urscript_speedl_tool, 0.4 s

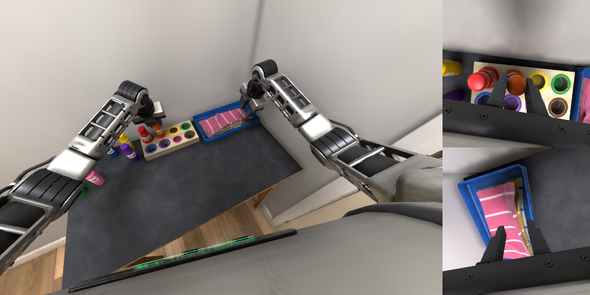R 107 438 503, -12 96 26, 43 29 -86, 36. L -276 448 438, -14 92 37, 94 0 35, 29. Base. Head -12 55. Camera 1313, 0 82 57, 100 0 0

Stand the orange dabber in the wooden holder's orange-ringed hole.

speedl(in_tool([0.000, 0.000, 0.000, 0.00, 0.00, 0.00]), a=5) # right
rq_move(171) # right
speedl(in_tool([-0.010, 0.000, 0.021, 0.00, 0.00, 0.00]), a=5) # left
rq_move(199) # left
set_base([0.000, 0.000, 0.000])
set_head([0.00, 0.00])
